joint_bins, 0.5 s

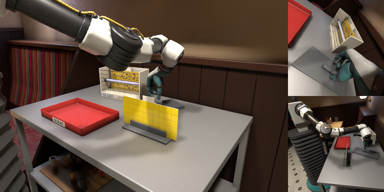R joints 17 57 61 83 -68 -57, 426 -597 76, 0 0 -100, 89 45 0, 37, tips 15 17 126, 23 79 128, 4 59 118, -10 40 66, -22 39 60. Torso joints 451. Base. Camera -445 -490 367, 94 -6 -32, -7 -100 -2

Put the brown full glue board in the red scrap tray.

128 128 128 128 128 128 191 128 116 125 125 139 125 129 126 106 128 128 128 128 128 128 128 128 128 128
